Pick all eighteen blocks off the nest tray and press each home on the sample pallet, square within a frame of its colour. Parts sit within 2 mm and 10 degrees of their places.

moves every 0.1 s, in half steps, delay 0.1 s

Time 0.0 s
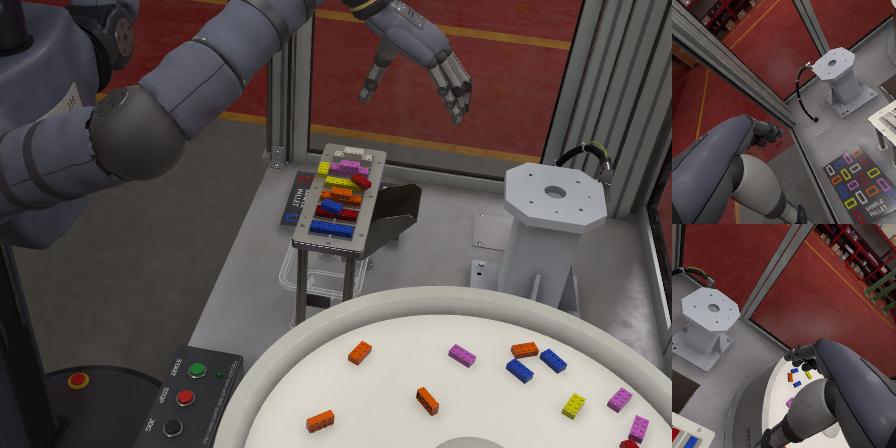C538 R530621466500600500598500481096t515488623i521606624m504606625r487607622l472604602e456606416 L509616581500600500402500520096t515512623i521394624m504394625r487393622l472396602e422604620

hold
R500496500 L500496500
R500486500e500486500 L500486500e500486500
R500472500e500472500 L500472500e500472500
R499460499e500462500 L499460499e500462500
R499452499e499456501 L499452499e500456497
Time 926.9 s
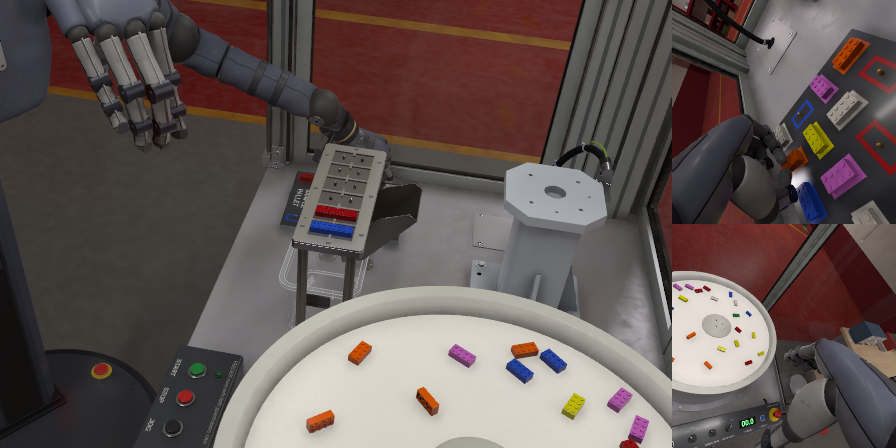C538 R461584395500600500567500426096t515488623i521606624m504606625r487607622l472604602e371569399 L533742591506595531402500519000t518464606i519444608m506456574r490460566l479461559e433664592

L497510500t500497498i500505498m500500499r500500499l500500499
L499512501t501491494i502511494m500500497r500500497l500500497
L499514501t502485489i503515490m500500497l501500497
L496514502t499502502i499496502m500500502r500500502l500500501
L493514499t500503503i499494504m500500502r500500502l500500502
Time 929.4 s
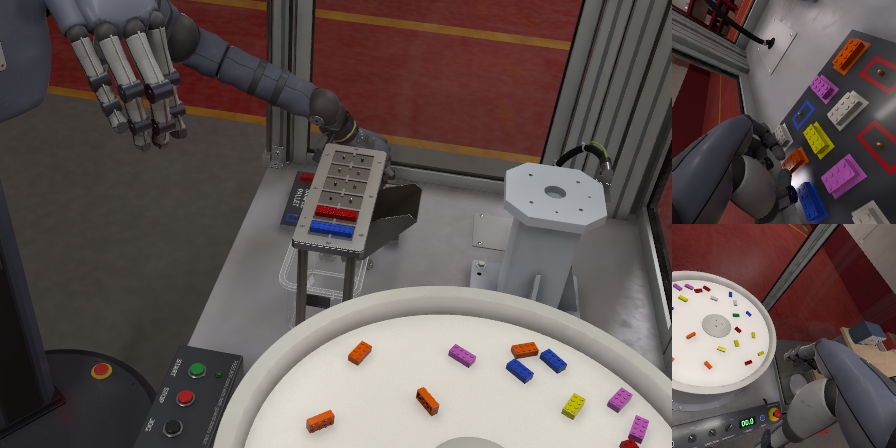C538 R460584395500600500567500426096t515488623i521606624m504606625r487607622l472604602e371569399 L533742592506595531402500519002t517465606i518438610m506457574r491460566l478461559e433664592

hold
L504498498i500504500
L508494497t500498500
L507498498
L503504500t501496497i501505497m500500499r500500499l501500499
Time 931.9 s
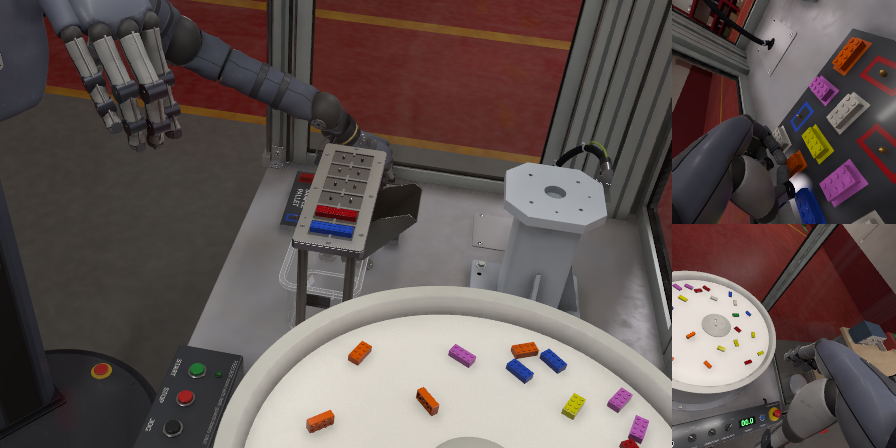C538 R460584395500600500567500426096t515488623i521606624m504606625r487607622l472604602e371569399 L534743591508595531402501520000t517461605i519445607m506457574r490460566l479461560e435665590

L497506500t501519505i495479504
L496488502t503517504i499494499
L497472503t501506501i499500499
L501462501t500497498i500504498
L497466500t499493497i501505498
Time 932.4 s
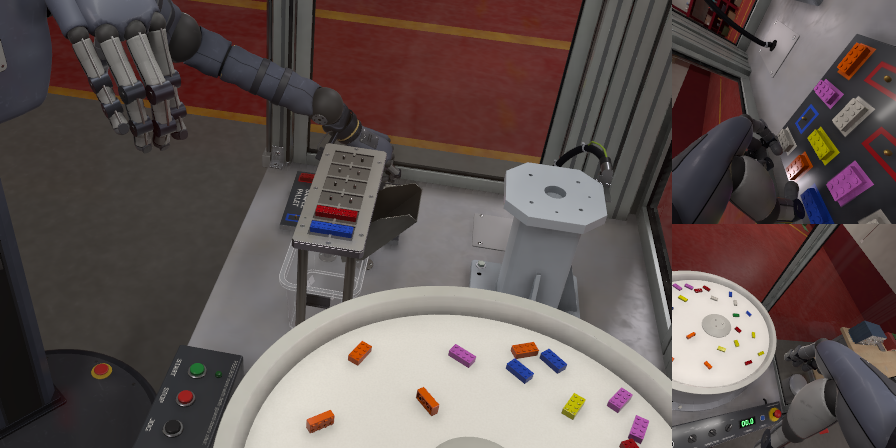C538 R461584395500600500567500426096t515488623i521606624m504606625r487607622l472604602e371569399 L534740591506595531402500520021t518479609i517430609m506457574r490460566l479461560e434664592

L499480499t499493498i501504499
Li500503500
Lt500498499i500502500
hold
L500500500
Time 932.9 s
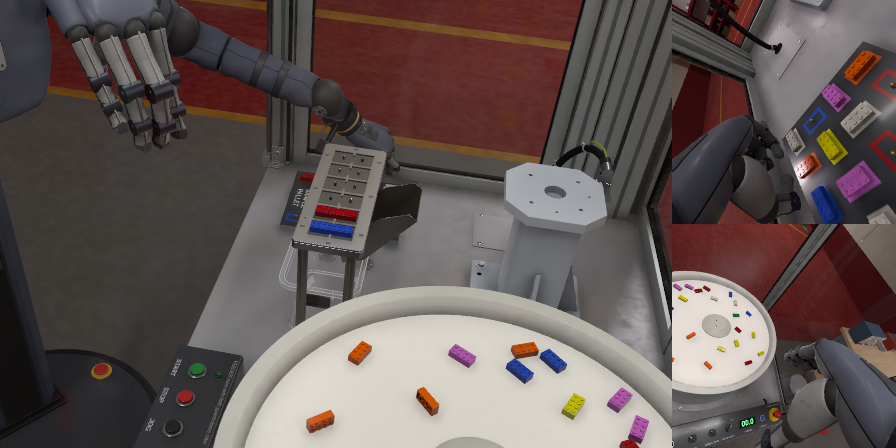C538 R461584395500600500567500426096t515488623i521606624m504606625r487607622l472604602e371569399 L534736591506595531402500519010t517471606i517435608m506457574r490460566l479461560e433662594

Le490524481
Le482548457
Le480558442
L500500500e487558434
Le492554428
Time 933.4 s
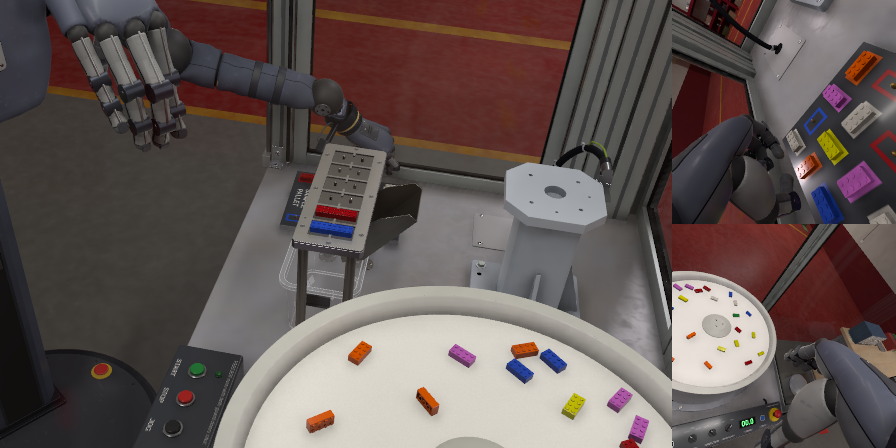C538 R461584395500600500567500426096t515488623i521606624m504606625r487607622l472604602e371569399 L534736591506595531402500519010t518471606i517435608m506457574r490460566l479461560e431670586

Le499548424
Le506542422
Le513536420
Le511524440
L499500499
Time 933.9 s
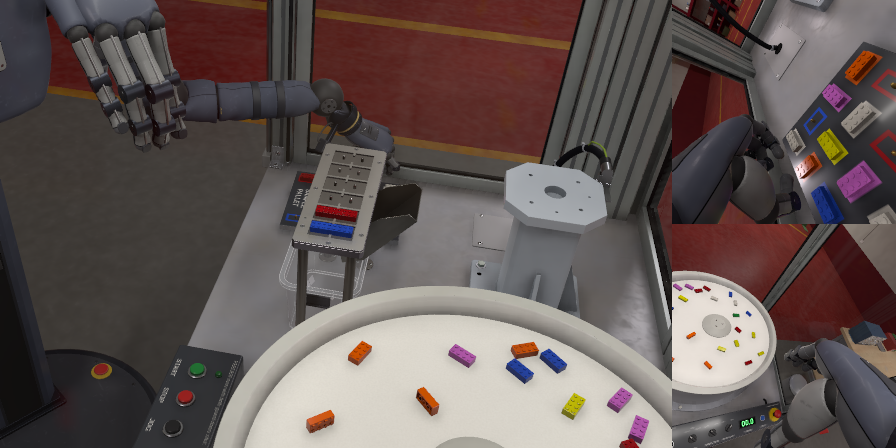C538 R461584395500600500567500426096t515488623i521606624m504606625r487607622l472604602e371569399 L534736591507595531402501519010t518471606i517435608m506457574r490460566l479461560e431682566

hold
hold
hold
L500486497499508501500
L498468493497516506500
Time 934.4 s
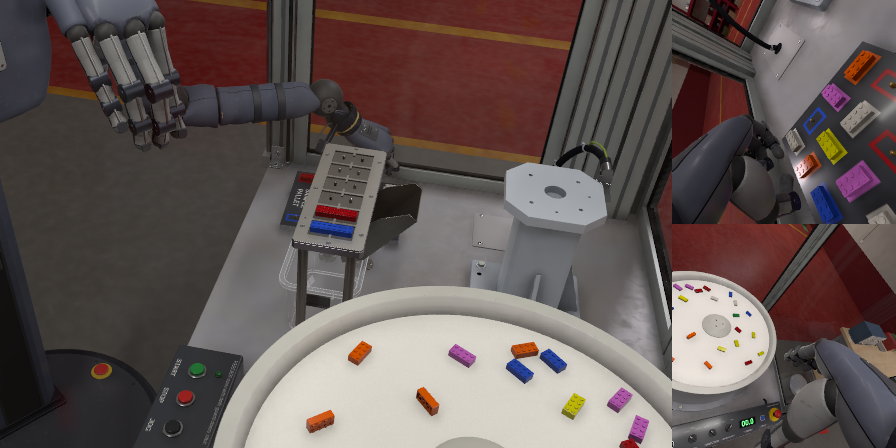C538 R461584395500600500567500426096t515488623i521606624m504606625r487607622l472604602e371569399 L534736591506595531402500520010t518471606i517435608m506457574r490460566l479461560e431683563

L494440486496524507500
L489416477495530509500
L486406468492532509500
L484404461492532509500e503480535
L481408456493530507500
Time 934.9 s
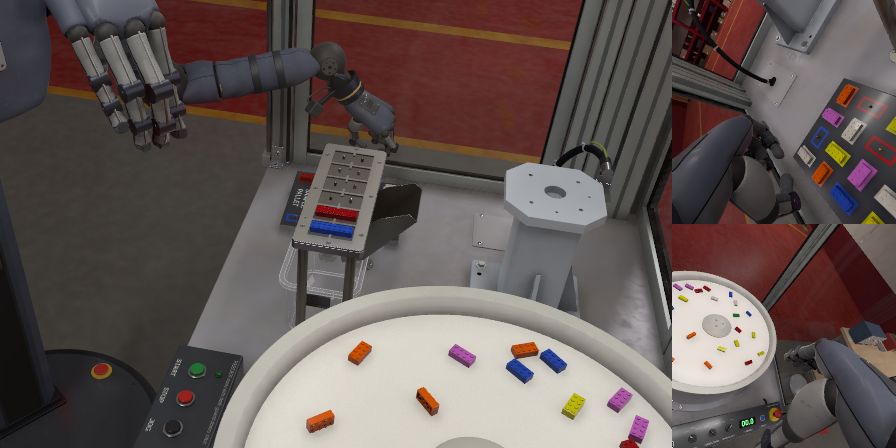C538 R461584395500600500567500426096t515488623i521606624m504606625r487607622l472604602e371569399 L531717585507596525410495543010t518471606i517435608m506457574r490460566l479461560e430679573

L480412450493530507500
L479416443493532507500
L477420439493532507500
L477424433493532507500
L476430428492532509500
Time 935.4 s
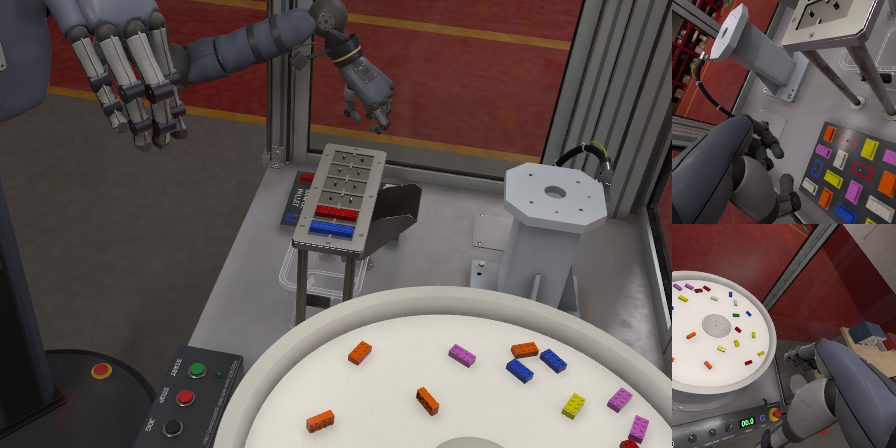C538 R461584395500600500567500426096t515488623i521606624m504606625r487607622l472604602e371569399 L525695570508598519426493567010t518471606i517435608m506457574r490460566l479461560e433675580

L476436422493532507500
L476440419493532507500
L476446416493532507500
L476452414493532507500e540492488
L475456411492530506500e538484497
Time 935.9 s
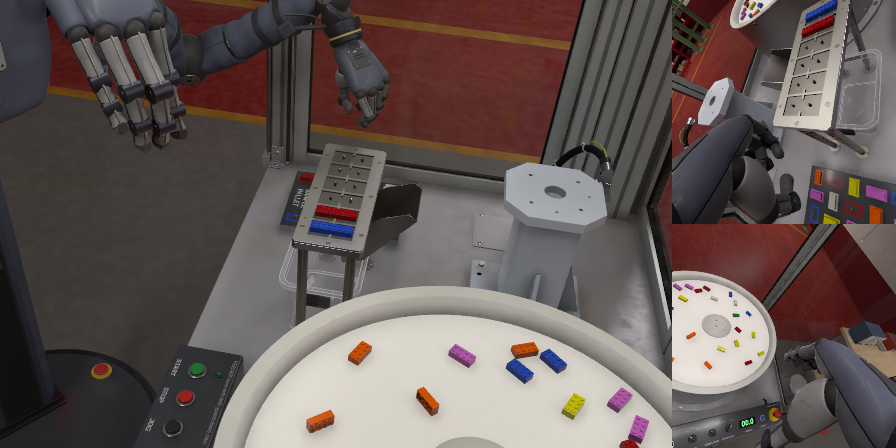C538 R461584395500600500567500426096t515488623i521606624m504606625r487607622l472604602e371569399 L519679549506599512450493586010t518471606i517435608m506457574r490460566l479461560e441670581

L477462406492530506500e537474509
L475470405492530506500e538476502
L476474404492530506500
L478478402490530505500
L479484401490530505500
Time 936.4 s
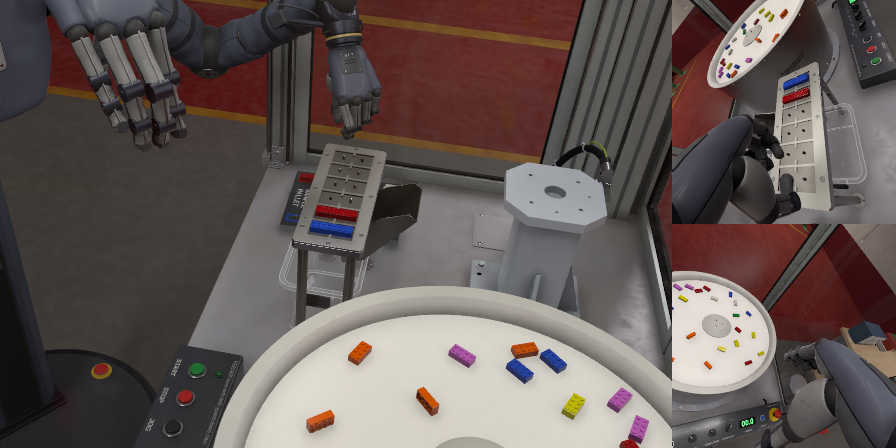C538 R461584395500600500567500426096t515488623i521606624m504606625r487607622l472604602e371569399 L512670524503600504476496597010t518471606i517435608m506457574r490460566l479461560e451665580

L479490401490528505500
L482496400492530503500
L482504400490532502500
L484510407489532503500
L489518428490528502500
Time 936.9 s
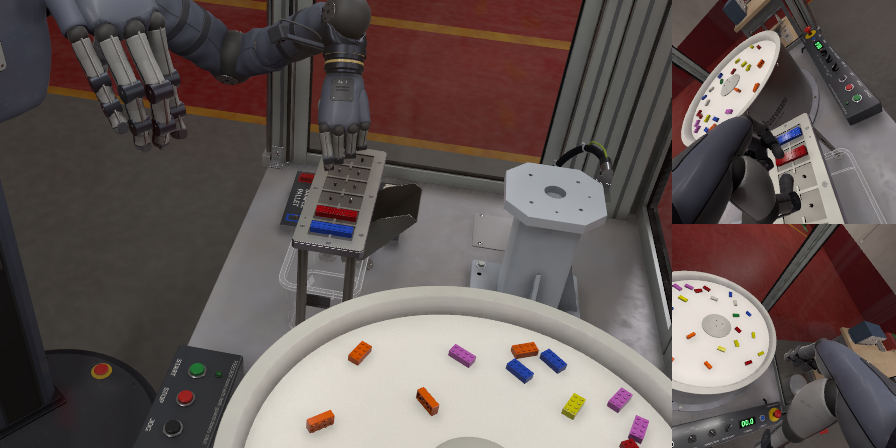C538 R461584395500600500567500426096t515488623i521606624m504606625r487607622l472604602e371569399 L506669498500600497505503600010t518471606i517435608m506457574r490460566l479461560e463663571

L493524454492524500500
L497532479493514499500e492518482
L500534494
L499522501
hold
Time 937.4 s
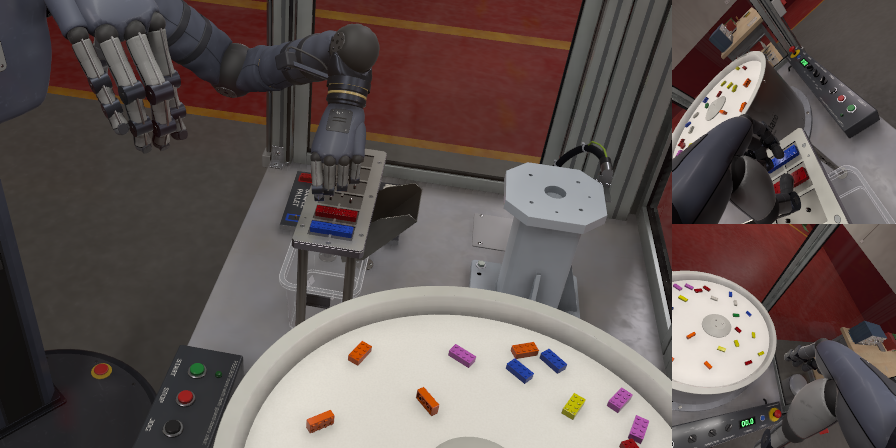C538 R461584395500600500567500426096t515488623i521606624m504606625r487607622l472604602e371569399 L505677489499600492519508598010t518471606i517435608m506457574r490460566l479461560e464666565

hold
hold
L500520497
L500538497501500501500
L499540499
L500530500500500500500
